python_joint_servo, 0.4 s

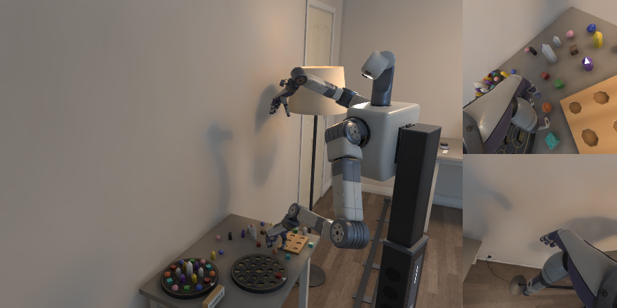R joints 98 23 -70 91 -117 97 -119, 605 -54 572, 0 0 -100, 100 0 0, 96, tips 15 -12 123, 21 106 124, 4 106 125, -13 107 122, -28 104 102. L joints -30 26 -14 115 -17 -58 60, 324 285 39, 0 0 -100, -90 -43 0, 28, tips 15 -17 124, 15 -76 125, 6 -43 74, -10 -40 66, -21 -39 60. Torso joints 848. Camera -529 1269 886, 72 -62 -30, -66 -75 -2
right.servo_j([1.712, 0.401, -1.223, 1.586, -2.034, 1.699, -2.069])
right.gripper.move(0.096)
right.move_thumb(0.015, -0.012, 0.123)
right.move_index(0.021, 0.106, 0.124)
right.move_middle(0.004, 0.106, 0.125)
right.move_ring(-0.013, 0.107, 0.122)
right.move_little(-0.028, 0.104, 0.102)
left.servo_j([-0.515, 0.451, -0.242, 2.014, -0.304, -1.008, 1.056])
left.gripper.move(0.028)
left.move_thumb(0.015, -0.017, 0.124)
left.move_index(0.015, -0.076, 0.125)
left.move_middle(0.006, -0.043, 0.074)
left.move_ring(-0.010, -0.040, 0.066)
left.move_little(-0.021, -0.039, 0.060)
torso.move(0.848)

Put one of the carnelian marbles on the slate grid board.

left.servo_j([-0.506, 0.434, -0.247, 1.952, -0.325, -0.957, 1.070])
left.gripper.move(0.009)
left.move_thumb(0.015, -0.030, 0.124)
left.move_index(0.015, -0.065, 0.125)
left.move_middle(0.006, -0.043, 0.075)
left.move_little(-0.021, -0.039, 0.059)
